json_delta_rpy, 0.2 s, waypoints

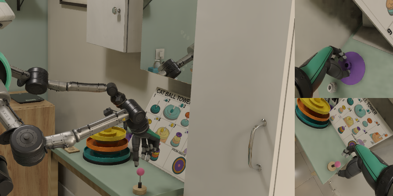R 547 -346 120, -1 0 -100, 74 67 -1, 53, tips 15 13 124, 24 81 125, 6 81 125, -10 40 66, -21 39 60. L 725 201 34, 0 0 -100, -98 18 0, 41, tips 15 -18 124, 24 -75 126, 6 -74 126, -10 -40 66, -21 -39 60. Base. Camera -13 -1717 696, 37 90 -24, 93 -37 5

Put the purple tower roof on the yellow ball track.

{"right": {"position": {"x": -0.6, "y": -0.5, "z": 0.5}, "rotation": {"roll": 0.0, "pitch": 0.1, "yaw": -0.5}, "thumb": {"thumb_x": 0.1, "thumb_y": 0.1, "thumb_z": 0.0}, "index": {"index_x": 0.0, "index_y": 0.2, "index_z": 0.0}, "middle": {"middle_x": 0.0, "middle_y": -0.2, "middle_z": -0.1}, "ring": {"ring_x": -0.1, "ring_y": -0.1, "ring_z": -0.4}, "little": {"little_x": 0.4, "little_y": -0.6, "little_z": 0.2}}, "left": {"position": {"x": 0.2, "y": 0.9, "z": -14.2}, "rotation": {"roll": 0.2, "pitch": -0.4, "yaw": -0.4}, "grip": 0.13, "thumb": {"thumb_x": -0.1, "thumb_y": -7.2, "thumb_z": -0.2}, "index": {"index_x": 0.0, "index_y": 12.0, "index_z": 0.0}, "middle": {"middle_x": 0.0, "middle_y": 11.0, "middle_z": 0.0}, "ring": {"ring_x": -0.1, "ring_y": -1.1, "ring_z": -1.1}, "little": {"little_x": 0.2, "little_y": 0.0, "little_z": 0.1}}, "base": {"forward": -0.1, "left": -0.3, "turn_left": 0.0}}
